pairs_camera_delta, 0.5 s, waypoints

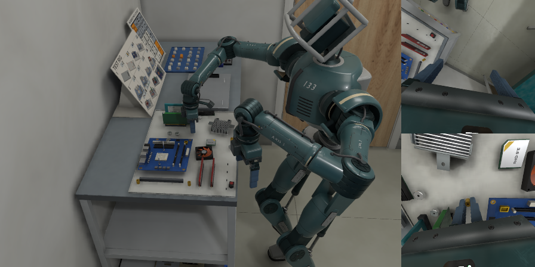R -35 -20 1719, 4 79 61, 10 61 -79, 12. L 135 108 1155, 4 79 62, 25 59 -77, 110. Base. Camera 1916, -4 -79 -62

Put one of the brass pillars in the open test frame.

R: position x=+0 y=-57 z=-36 grip=-12 | L: position x=+0 y=-1 z=+1 | base forward=+0 left=+0 turn_left=+0.0
